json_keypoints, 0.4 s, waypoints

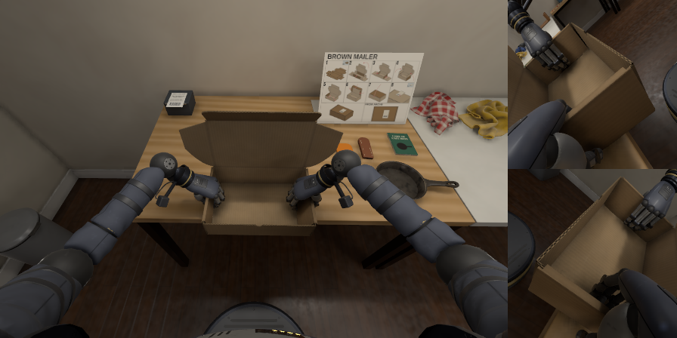R 478 -175 811, 0 -17 -99, 2 99 -17, 44, tips 15 21 125, 21 80 125, 3 80 125, -13 77 122, -28 78 110. L 491 146 797, 1 -2 -100, 6 100 -2, 3, tips 15 -39 123, 19 -57 125, 4 -57 124, -12 -57 120, -28 -56 109. Base. Head 0 52. Camera 124 -1 1465, 62 0 -79, 0 -100 0
{"right": {"points": [478.1, -154.0, 929.5, 477.6, -205.9, 816.7, 478.6, -143.1, 805.8], "thumb": [15.1, 21.3, 124.8], "index": [20.8, 80.0, 125.4], "middle": [3.5, 80.0, 125.3], "ring": [-12.7, 76.6, 121.8], "little": [-27.7, 77.6, 109.6]}, "left": {"points": [489.7, 148.8, 917.3, 492.1, 157.9, 797.1, 490.6, 134.6, 797.5], "thumb": [14.8, -39.0, 122.9], "index": [19.0, -57.4, 124.5], "middle": [4.3, -57.4, 123.5], "ring": [-11.9, -57.2, 120.5], "little": [-28.2, -56.3, 109.2]}, "base": [0.0, 0.0, 0.000], "head": [0.001, 0.906]}

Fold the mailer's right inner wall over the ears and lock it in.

{"right": {"points": [478.9, -156.5, 928.7, 478.4, -203.2, 815.1, 479.3, -151.5, 806.0], "thumb": [15.2, 29.1, 123.9], "index": [20.8, 76.2, 125.4], "middle": [4.4, 77.1, 125.3], "ring": [-12.8, 76.9, 121.8], "little": [-27.7, 76.6, 109.6]}, "left": {"points": [489.9, 152.2, 914.1, 491.8, 159.0, 793.8, 490.7, 138.7, 794.4], "thumb": [11.9, -67.1, 108.9], "index": [19.8, -38.4, 116.5], "middle": [4.8, -48.5, 118.9], "ring": [-12.2, -54.7, 119.5], "little": [-27.5, -54.9, 109.0]}, "base": [0.0, 0.0, -0.001], "head": [-0.002, 0.906]}
